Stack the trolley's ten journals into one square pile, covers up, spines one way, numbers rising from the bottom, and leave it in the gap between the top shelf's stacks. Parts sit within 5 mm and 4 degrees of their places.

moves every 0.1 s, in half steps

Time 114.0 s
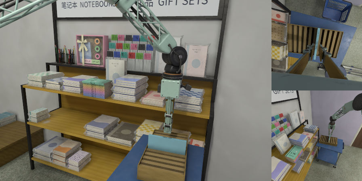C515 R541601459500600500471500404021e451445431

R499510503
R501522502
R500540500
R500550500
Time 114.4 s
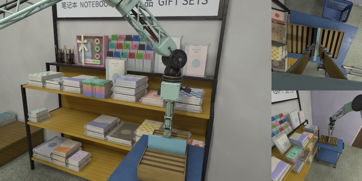C515 R541605459500600500471500404021e453448431

R500546500
R500532500
R500512500
hold
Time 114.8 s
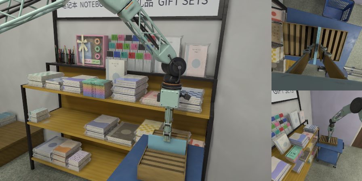C515 R541612459500600500471500404021e455452432

hold
R500500500500500500479
hold
hold
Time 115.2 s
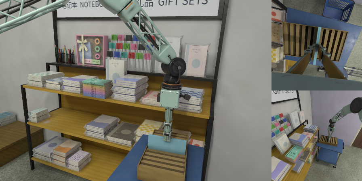C515 R541612459500600500471500404013e455452432

hold
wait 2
R498488501
R500470500
R500440500
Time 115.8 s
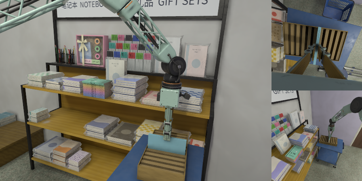C515 R541610460500600500471500404012e454451432

R500414500
R500396500
R498386501
R488388507500500500500
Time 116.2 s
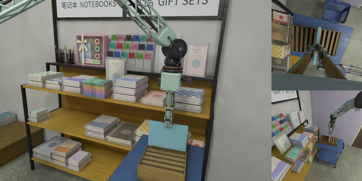C515 R541591459501600500471500404012e447439430

R474392515500502496500
R453406527503504490500
R432420540506504487500
R416442548508506486500
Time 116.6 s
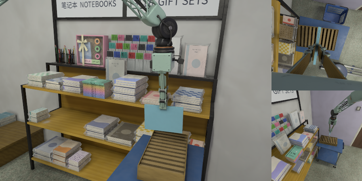C515 R532571465508600503469505405012e433421430

R407458553508506486500
R405468554508506488500
R403468555510504487500
R405468554513504489500
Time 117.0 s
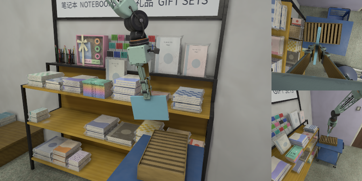C515 R513564476522597509466516407012e413404432

R405470554515504488500
R406472556515504488500
R405472559515502488500
R406472562517502489500
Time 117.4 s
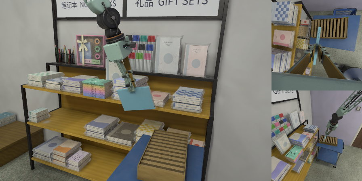C515 R493558488534592518466530411012e395393433

R409476563519502488500
R411478565521500488500
R410480567523500487500
R410482572523500489500
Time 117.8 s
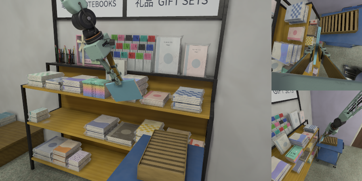C515 R476553499545584531470547417012e382386434

R404482585525498488500
R411484584528494489500
R414486583531490490500
R414490587534486493500
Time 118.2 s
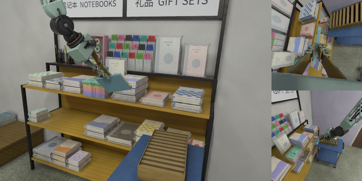C515 R457550516552571547477565427012e373385440

R418492586536486493500
R422494586536484494500
R425496587538484494500
R427498589539484496500
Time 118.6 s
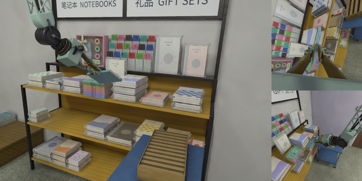C515 R441548533552554566487582444012e374389451

R432500589540484497500
R437504587540482499500
R441508585540482499500
R452520581538484498500
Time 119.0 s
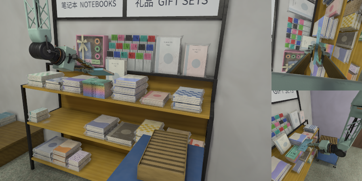C515 R427548550546533582493594466012e381403470

R459528576536486499500
R471540569532488498500
R480550564529490497500
R487558559526492496500
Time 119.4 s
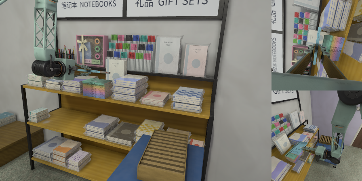C515 R420555564540515590496599486012e389425491

R493564554524494495500
R499572548520494496500
R503568540516496496500
R505550528512498498500
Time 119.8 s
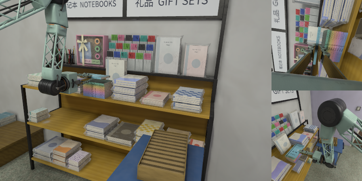C515 R420568574537500593500600500012e397451508

R502530516506500498500
hold
hold
hold
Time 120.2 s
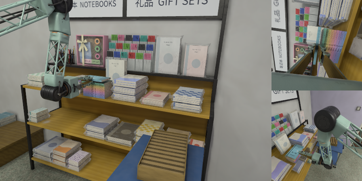C515 R420572576538497593501600502012e398457511

R503508503
R505514507
R507516512
R507512517502500499500
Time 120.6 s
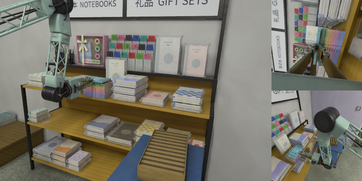C515 R421574577537498593501600502012e398459512

R507506519
R507502519
R505502513
R504502509500500500510
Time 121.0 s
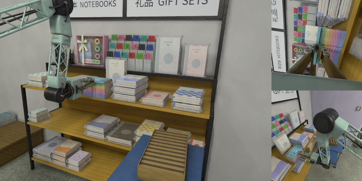C515 R423575581537497593501600502012e398460513

R502502506502500499508
hold
hold
hold
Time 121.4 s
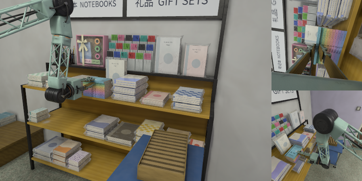C515 R423576581537497593501600503021e398461513

hold
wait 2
R496500491
R493502483
R491508478498500501500
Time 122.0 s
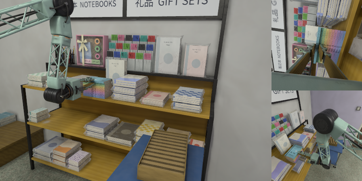C515 R422576579537497593501600503021e398461513

R492514480496500501500
R496518491496500501500
R502518506496500501500
R507512517
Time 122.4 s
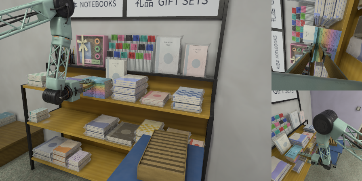C515 R422579578537500593500600500021e399463513

R507504517
R507500517
R506500515
hold
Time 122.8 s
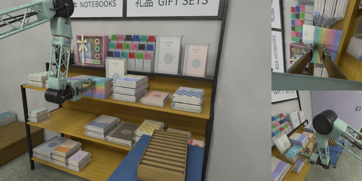C515 R423580581537500593500600500021e398462514

R501500502500500500510
R498506494
R495514487500500500519
R493532483
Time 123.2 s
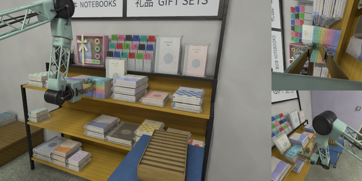C515 R422581580537500593500600500039e399464514

R494554485
R496580491500500500500
R499598496
R500600500
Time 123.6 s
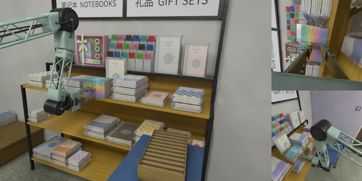C515 R421598578537500593500600500040e402479519

R501592502
R502566506
R505544513
R508520520
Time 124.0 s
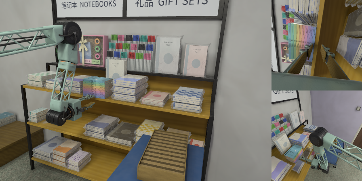C515 R422611580537499593500600501040e404496523

R509506524
R510500526
R512500530
R513500534
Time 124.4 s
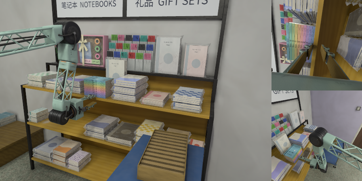C515 R424611585537499593500600501040e404496523

R514498535
R513498534
R514498535
R513498534
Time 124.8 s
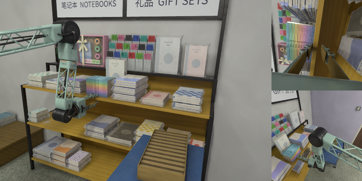C515 R427611591537499593500600501040e402495524

R513498534
R512498530
R509498524
R507498517
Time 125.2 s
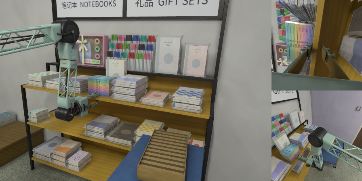C515 R429611596537499593500600501040e401494524

hold
hold
R496500491
R490500474
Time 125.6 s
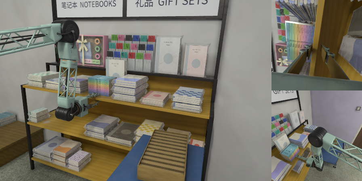C515 R428611595537500593500600500040e401494524

R478498444
R469494422498500501513
R465480411494500502500
R466460412489500504534
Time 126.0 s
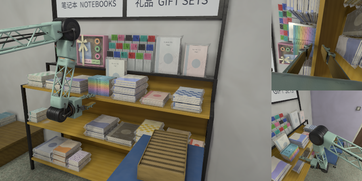C515 R422608579538504592498600496051e403491522

R470442428483500507500
R476432445481498507522
R485442461483498507500
R491458471487500505500
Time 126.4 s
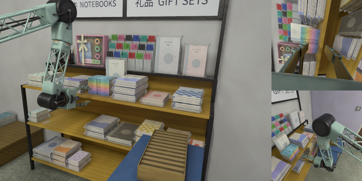C515 R417597568537518591494598484080e401469515

R495478487493500503500
hold
hold
R500500500
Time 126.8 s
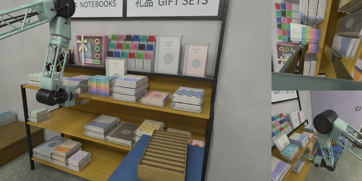C515 R417595568537520591493598482080e400463513

hold
hold
hold
hold
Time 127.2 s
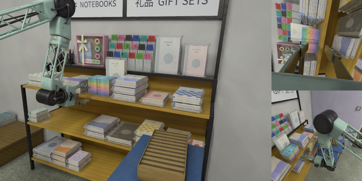C515 R417595567537520591493598482080e400463513

hold
hold
hold
hold
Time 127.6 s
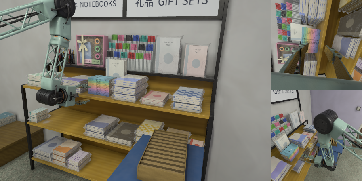C515 R417595567537520591493598482080e400463513

done
